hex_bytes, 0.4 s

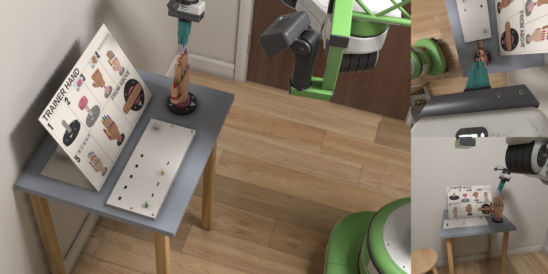R -31 1359 1538, -10 95 -30, -95 0 32, 1. Base. Camera 1641, 2 76 65, 100 -3 0

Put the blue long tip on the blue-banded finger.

77F8098F8800800800FF4800800800
